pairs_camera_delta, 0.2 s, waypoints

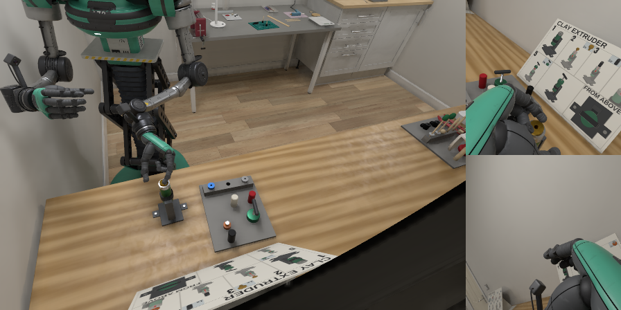R -389 -160 645, 95 -12 28, 30 34 -89, 96, tips 15 -12 123, 21 106 124, 4 106 125, -13 107 122, -28 104 102. L -218 67 697, -12 98 -16, -99 -11 7, 23, tips 16 -21 125, 15 -74 126, 6 -43 74, -10 -41 65, -21 -39 59. Camera 737, 7 -68 -73

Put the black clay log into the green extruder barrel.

R: position x=+0 y=+0 z=+0 | L: position x=-3 y=+3 z=+2 grip=-1 thumb thumb_x=+0 thumb_y=-1 thumb_z=+0 index index_x=+0 index_y=+0 index_z=+0 middle middle_x=+0 middle_y=+0 middle_z=+0 ring ring_x=+0 ring_y=+1 ring_z=+0 little little_x=+0 little_y=+0 little_z=+0
